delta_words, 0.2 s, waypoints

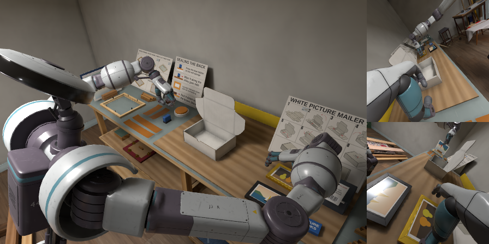R 386 899 822, 1 100 0, -67 0 74, 119, tips 21 -38 135, 30 153 137, 6 154 138. L -159 751 1270, 7 100 -5, -78 8 62, 16, tips 24 -33 133, 26 -84 135, 8 -54 93. Base. Camera 938, -5 57 82, 100 9 0

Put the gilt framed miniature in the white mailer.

R down 18 tipaway 0t500499500i500502499m500501500 L left 1 down 2 near 1 tipright 1 open 1t500500500i500500500m500500500 B500500500
